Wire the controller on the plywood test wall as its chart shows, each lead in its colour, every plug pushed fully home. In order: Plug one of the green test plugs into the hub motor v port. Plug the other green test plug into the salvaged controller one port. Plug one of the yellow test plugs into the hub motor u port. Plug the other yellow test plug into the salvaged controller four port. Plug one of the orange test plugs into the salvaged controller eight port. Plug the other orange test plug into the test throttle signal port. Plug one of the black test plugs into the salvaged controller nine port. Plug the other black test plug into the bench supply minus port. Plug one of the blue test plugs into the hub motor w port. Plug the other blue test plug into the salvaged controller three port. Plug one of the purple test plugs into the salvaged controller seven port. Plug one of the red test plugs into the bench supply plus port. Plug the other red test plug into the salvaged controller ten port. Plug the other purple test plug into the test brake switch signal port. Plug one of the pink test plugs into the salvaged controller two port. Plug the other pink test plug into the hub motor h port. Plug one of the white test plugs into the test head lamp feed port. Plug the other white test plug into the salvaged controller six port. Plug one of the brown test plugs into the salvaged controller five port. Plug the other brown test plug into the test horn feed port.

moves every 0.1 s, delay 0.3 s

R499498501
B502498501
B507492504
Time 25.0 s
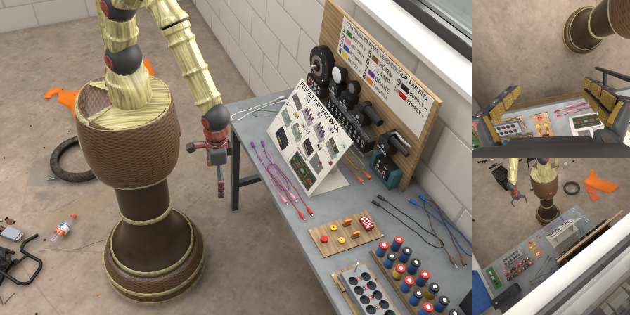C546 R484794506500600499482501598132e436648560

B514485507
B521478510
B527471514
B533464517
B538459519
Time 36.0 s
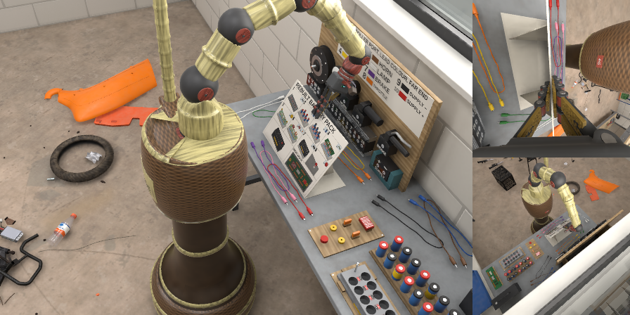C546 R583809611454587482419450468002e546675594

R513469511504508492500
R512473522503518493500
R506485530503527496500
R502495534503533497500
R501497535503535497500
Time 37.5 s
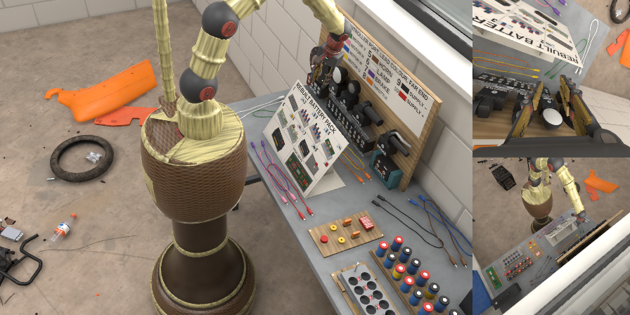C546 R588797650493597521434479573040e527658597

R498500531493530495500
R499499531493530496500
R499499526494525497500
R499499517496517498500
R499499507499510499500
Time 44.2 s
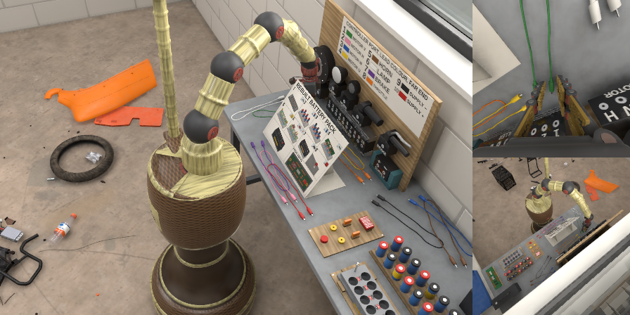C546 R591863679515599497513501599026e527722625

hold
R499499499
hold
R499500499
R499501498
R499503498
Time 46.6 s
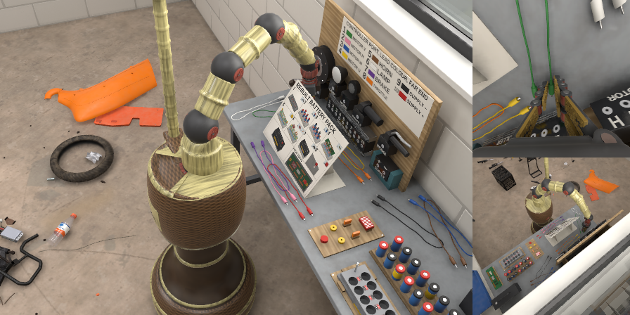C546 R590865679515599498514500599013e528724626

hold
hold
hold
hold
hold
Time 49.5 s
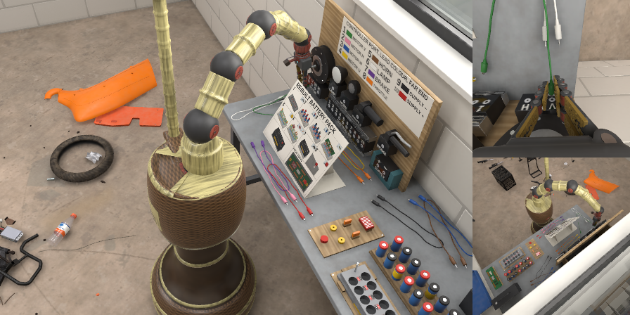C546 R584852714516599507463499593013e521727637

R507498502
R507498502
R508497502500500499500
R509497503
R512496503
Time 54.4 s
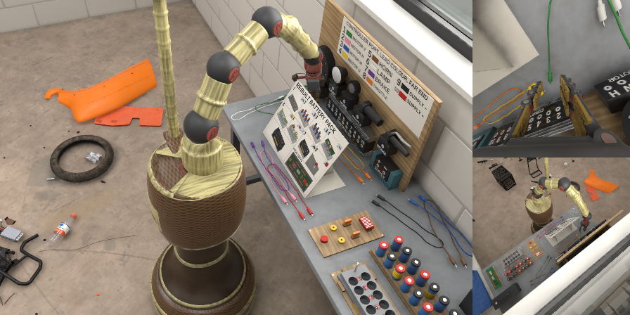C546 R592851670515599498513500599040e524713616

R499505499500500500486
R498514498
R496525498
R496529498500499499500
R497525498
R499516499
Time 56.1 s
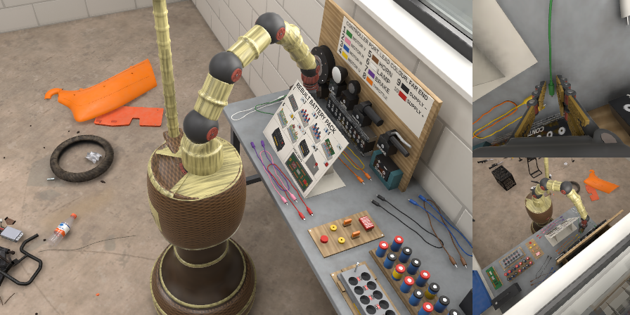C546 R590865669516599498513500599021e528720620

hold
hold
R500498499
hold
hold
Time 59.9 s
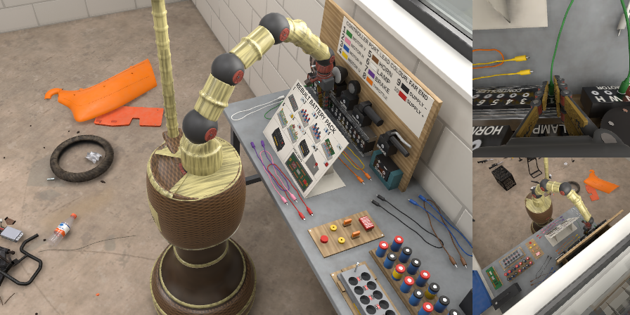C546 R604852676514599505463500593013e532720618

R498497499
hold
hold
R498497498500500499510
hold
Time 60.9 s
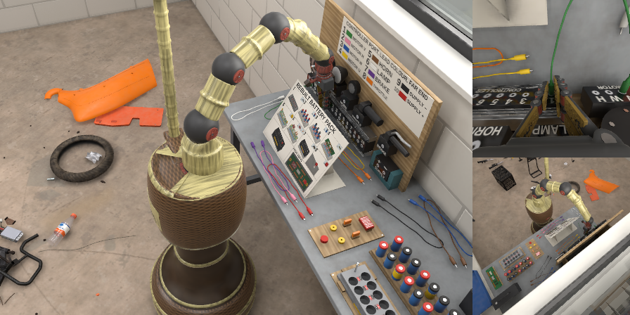C546 R604852676516598506463500593013e531718617

hold
hold
hold
R498492498
R495484497501499500500
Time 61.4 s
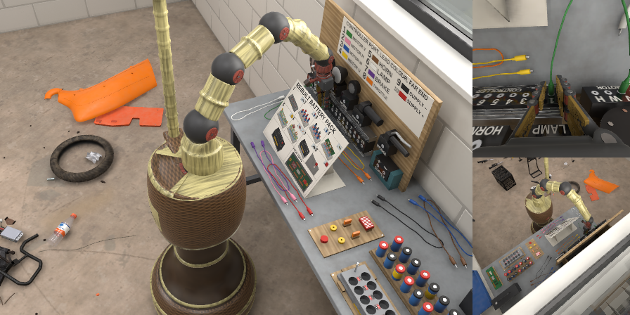C546 R604852676516598506463500593023e531718617

R493474496501493500500
R492469494500485500500
R495475490500476501500
R497486485500470501517
R500495481500466501500
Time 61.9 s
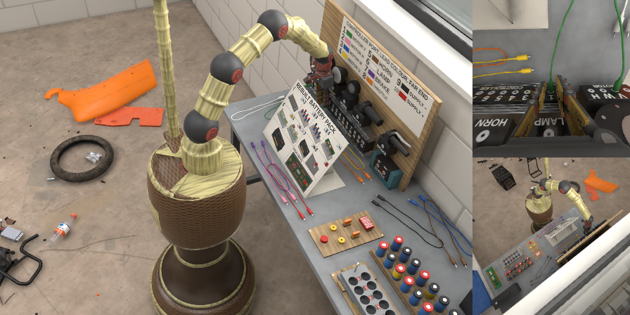C546 R602847675516598507460500591023e528714615

R500496478500465501500
R499497476500465501500
R499497475500465500500
R499498475500466500500
R498501476500466500500
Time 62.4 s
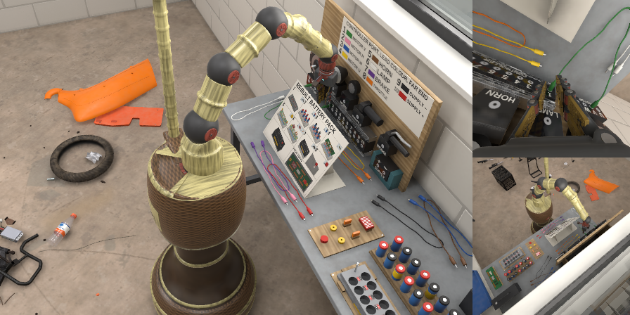C546 R601840668510599514419500558023e527708607

R499503478500466500500
R500504480500466500500
R500508484500468500500
R499511488499471500500
R499511493499479500500
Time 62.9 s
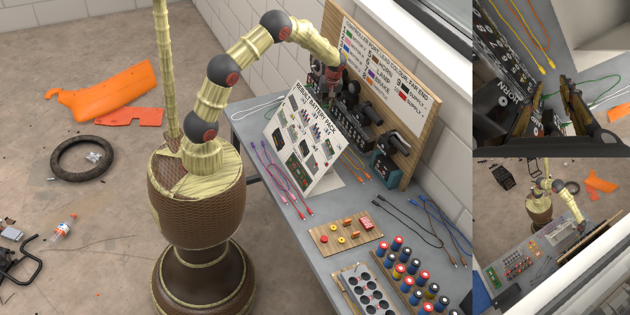C546 R601840656500599517400500500040e530708600

R499508497500487500500
R499504499500494500500
hold
R500498499
hold
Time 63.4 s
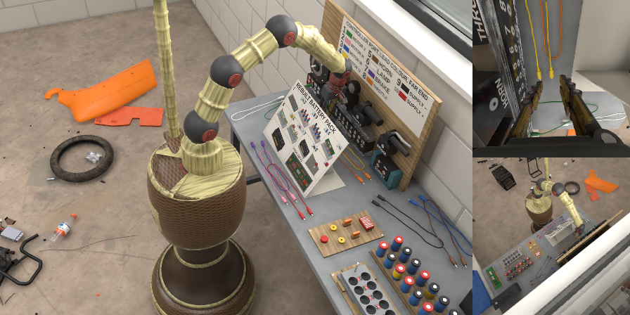C546 R601846651493599514410499457040e535712600

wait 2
R499503498500500500487
R500511498
R500522497501501500500
R501530497
R500532496500501499500
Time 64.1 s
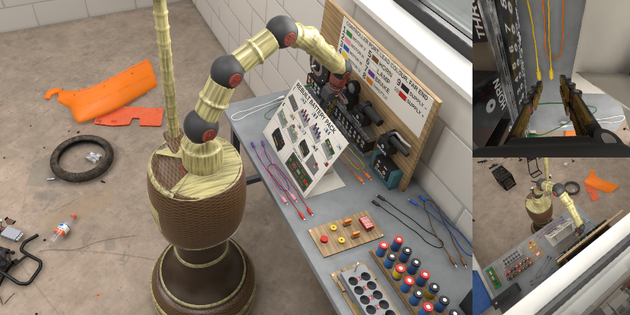C546 R601848651492599514411499455040e536713601

R501527497500501499500
R499520498
R499512498
R499505499
R500500499
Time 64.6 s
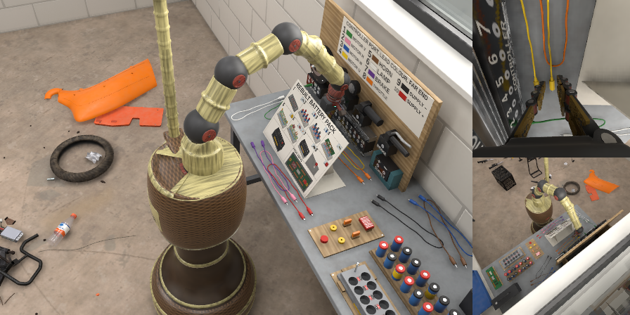C546 R602862650493599514410499456027e541721603

R500500499500500500480
hold
hold
hold
R500500499501500499500
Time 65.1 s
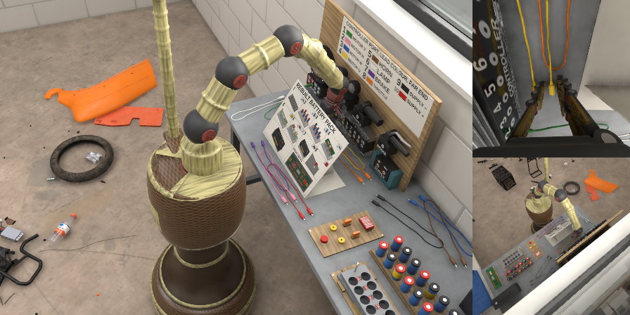C546 R601865650493599514410499457027e542723604

hold
hold
hold
hold
hold
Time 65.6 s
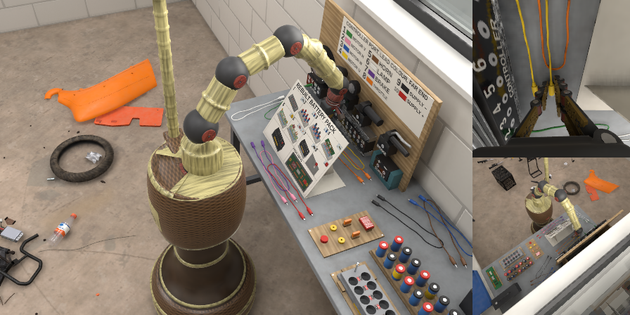C546 R601866650493599514410499457013e542723604

hold
hold
R500492499
R500483499
R500469499500501500500
R499457499500503500500
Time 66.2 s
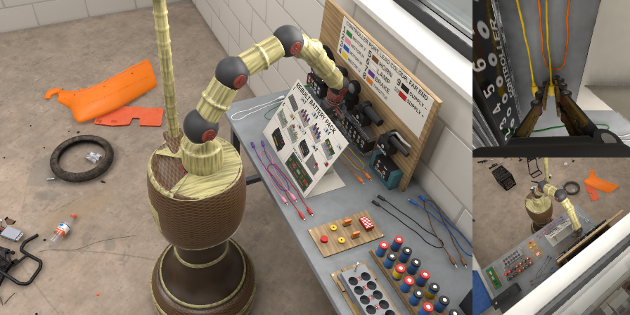C546 R601866650493599514410500457013e542723604

R499448499500505500500
R499445499500507501500
R499444499500508501500
R500444500500508501500
R497445503500510501500
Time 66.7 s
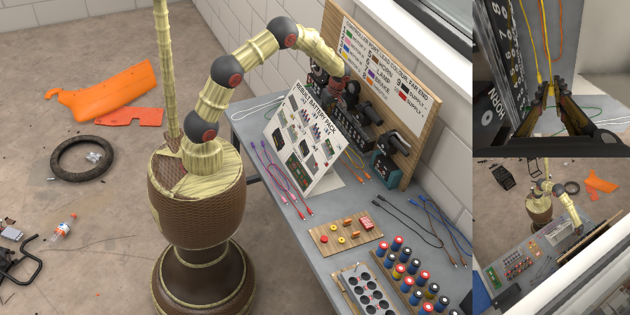C546 R601844650495599515407501463013e533710599

R492449509499514501500
R482468521499519500500
R474489533500523500500
R470511538500523500500
R471522538500521500500
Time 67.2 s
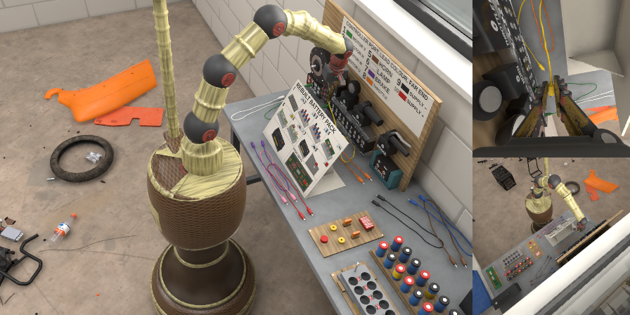C546 R599819653497599516402500482013e524700595

R471527537501520501500
R473523538501520500500
R475515542501521500500
R478505546501523500500
R484491548501523500500
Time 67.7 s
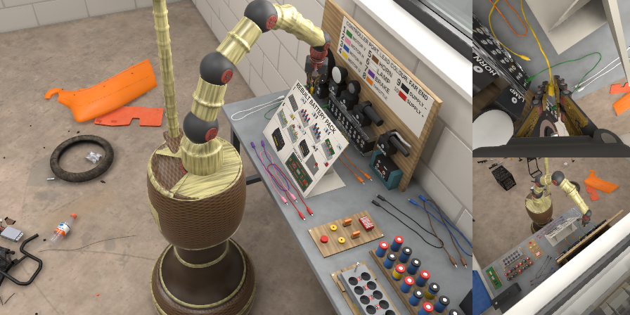C546 R584829675504599515403500525013e517701607

R490480547501523499500
R495471546501521499500
R497470544501521500500
R499478545501523500500
R499493544500526500500
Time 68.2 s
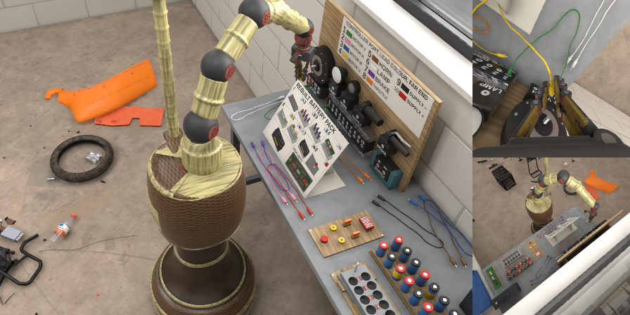C546 R577824701511599513421501561013e512705619

R499519532500523500500
R499541517501519499500
R500552503501514499500
R500549499501511499500
R504544499501508499500
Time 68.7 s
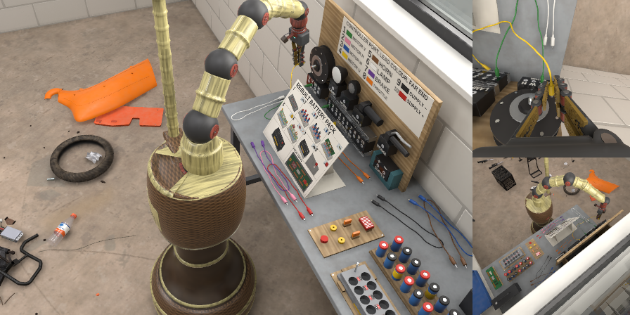C546 R577828720514599507451501587013e514717634

R509538501501505499500
R510527502501502500500
R508517501
R504505500
R501500498
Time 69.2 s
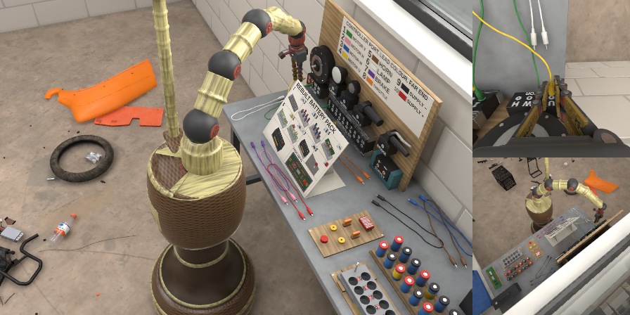C546 R579849721516599506463501593012e517728639

R499498498
hold
hold
hold
R503498500
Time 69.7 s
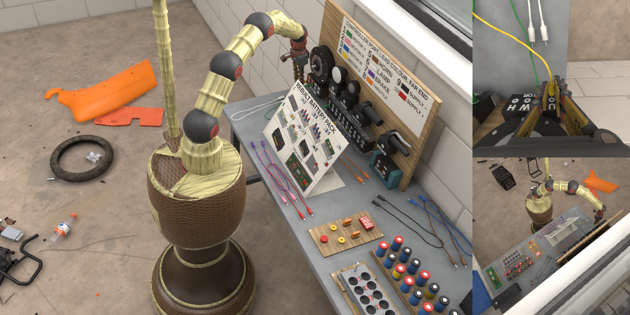C546 R581852722516599506463500593012e519731641

R506499501
R507499502
R507498502
R507497502
R509497502
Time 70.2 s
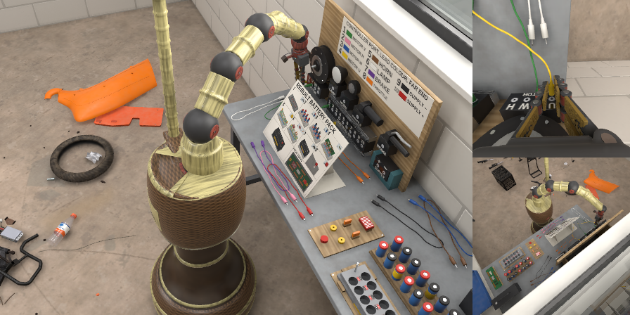C546 R583852723516599506463500593012e521734641

R511497504
R513496504
R512496504
R508496503
R504497501
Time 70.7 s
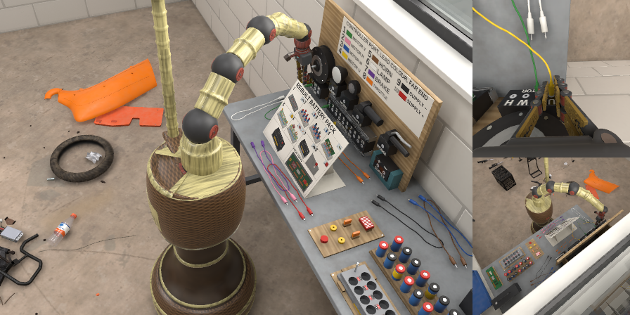C546 R586852724515599505463501593012e522736642

R499498499
hold
hold
R500497499
hold
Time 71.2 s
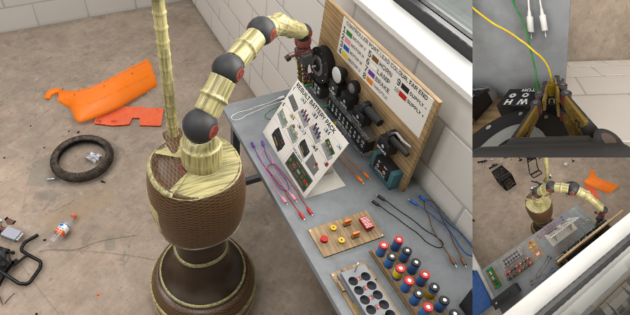C546 R586852724515599506463500593013e523737642

R499497498500500500500
hold
hold
hold
R499497498500500500510
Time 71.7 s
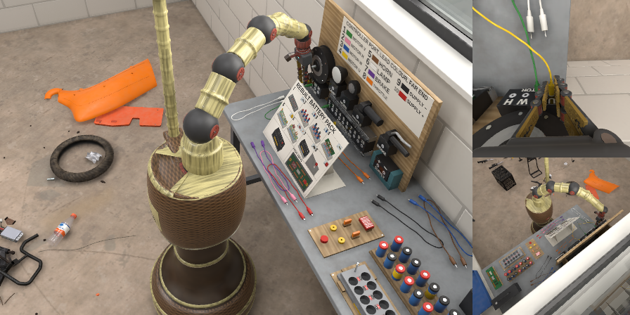C546 R586852724515599506463500593013e522736642

hold
hold
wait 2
R499499499
hold
hold
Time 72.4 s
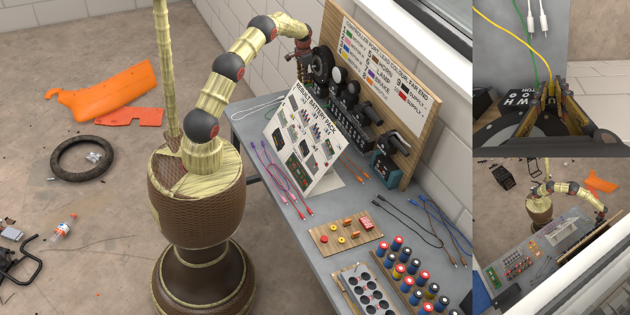C546 R586852723515599506463500593023e522735642

hold
hold
hold
R499498498501500499500
hold
R499497498
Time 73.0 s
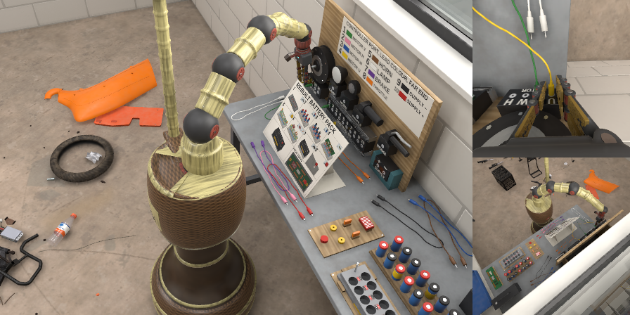C546 R586852724515599506463500593023e522736642

hold
hold
hold
R497493497
R493488495
R488479489500499500500
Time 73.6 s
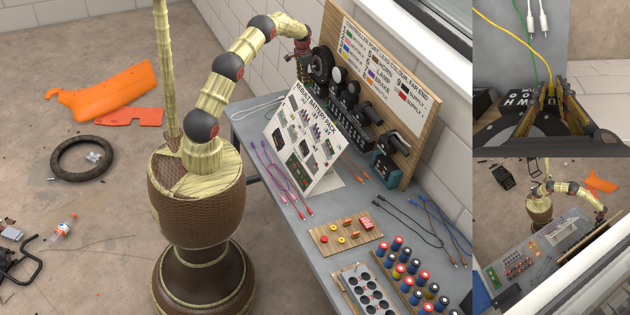C546 R586852723516599506463500593023e522735641

R487475481500496500500
R497477469500491500500
R508484458499487501507
R516492451499485502500
R520495451499485502500
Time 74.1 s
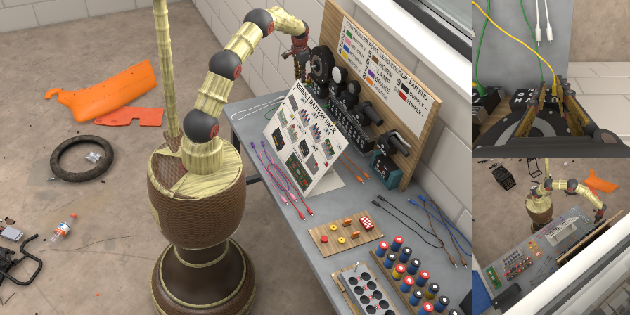C546 R581844718516598507459500591023e519727637

R520497451499484501500
R519496452499484501500
R518497451499484501500
R519498451499484501500
R519500451499484501500
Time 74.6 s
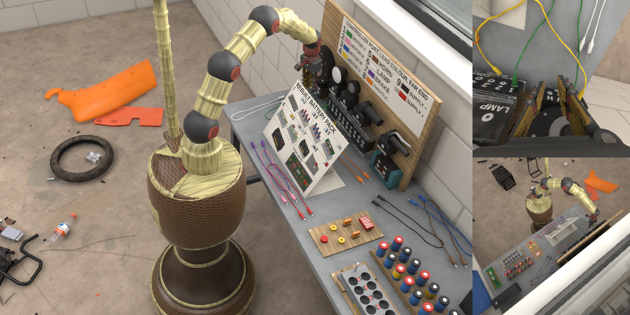C546 R590841693512599510435500576030e522715623

R519501452498484501500
R518503453498484501500
R518504455499485500500
R517506456499486500500
R515506461499487500500
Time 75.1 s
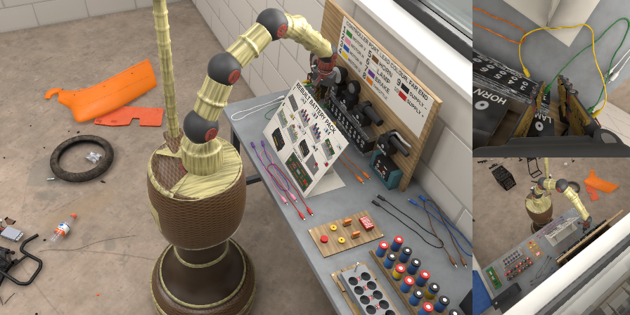C546 R601842666506599511415500552030e529711608

R511505471499490500500
R506504481499494500500
R502501491499497500500
R500499497
hold
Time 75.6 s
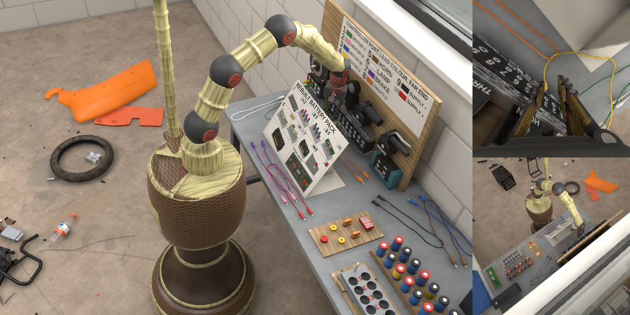C546 R608846648504599511406500534030e534711600

hold
R500504498500504500486
R502511496501509499500
R504523494501515499500
R506531494502520499500
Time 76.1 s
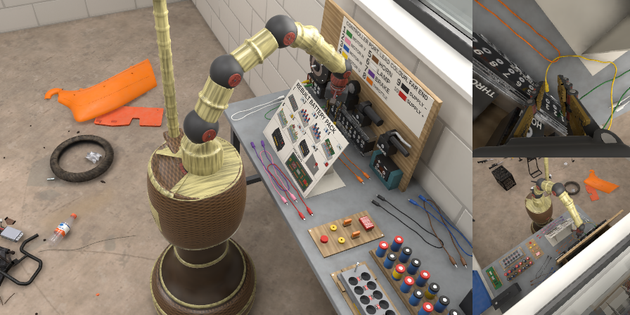C546 R608846648504599510406500533030e535712600

R505533494502518499500
R503529495501513498500
R501520497
R499513499501502499485
R500505499
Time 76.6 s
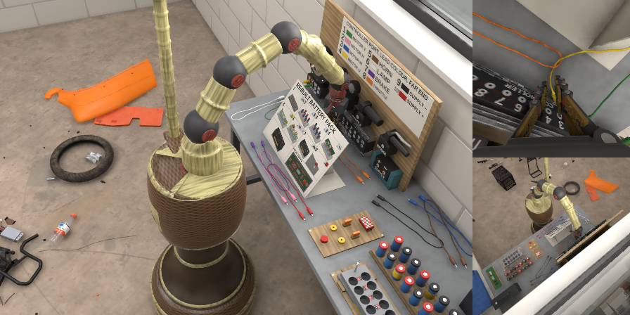C546 R611861646507599511418500558016e539718601

hold
hold
hold
hold
hold
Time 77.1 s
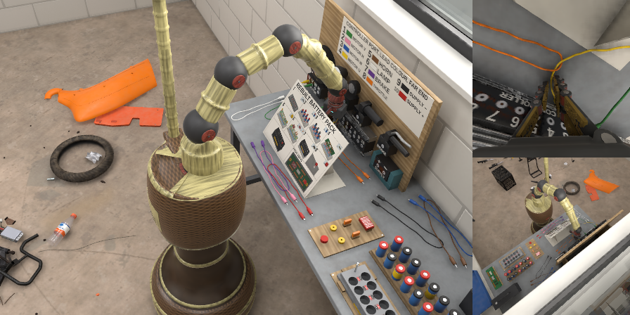C546 R611866646509599511421500561009e541722602

hold
hold
hold
R495497499498499501500
R490495501497498502500
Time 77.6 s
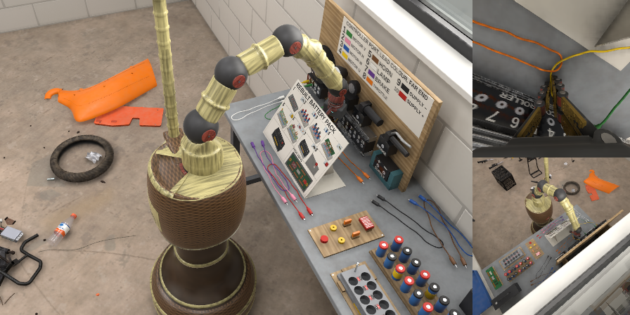C546 R611866646509599511421500561003e541722602

R482494504494496504500
R476495505493495505500
R479498504493496504500
R486501502495498503500
R494501500498499502500
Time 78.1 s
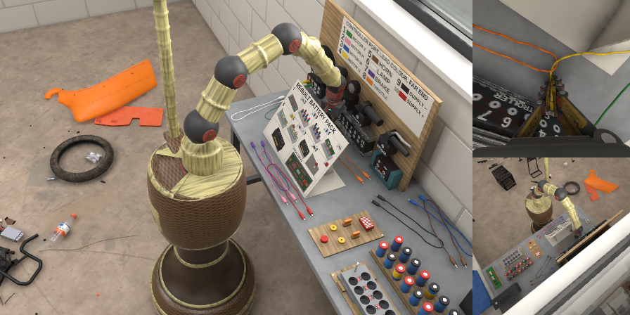C546 R606865647504600506418500558003e540721604

R498500499
hold
hold
hold
hold
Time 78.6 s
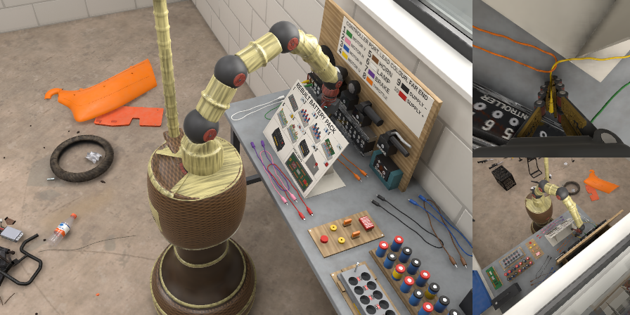C546 R601866648500600500417500555003e539722608

R499499500
hold
hold
hold
R499498499500500500517
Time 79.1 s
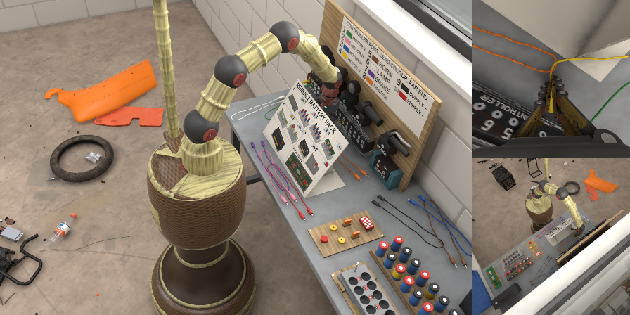C546 R601866649500600500417500555003e539722608

hold
hold
hold
hold
hold
hold
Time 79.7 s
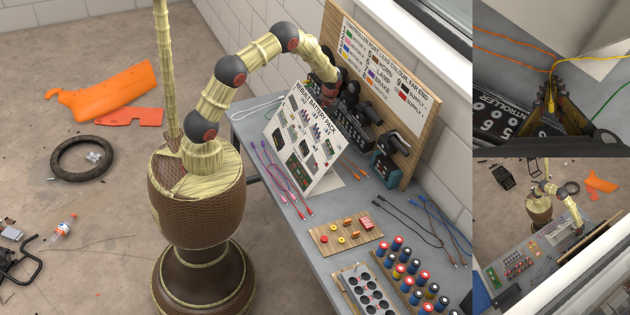C546 R601866649500600500417500555013e539722608

hold
R500493499
R500487499
R500476499
R499468499
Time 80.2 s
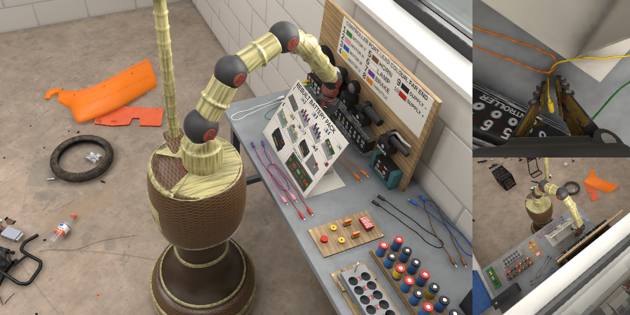C546 R601866649500600500417500555020e538722608

R502461502502498498500
R504462506504496497520
R510472514506494495500
R515486521507492494500
R513496519506493495500
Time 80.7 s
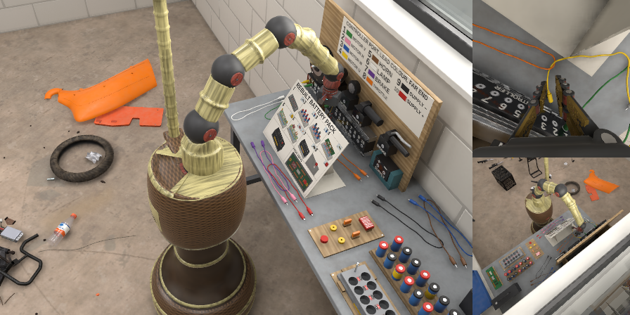C546 R601854649502600501416501554020e534714605

R509500512505496496500
R503499505
hold
hold
hold
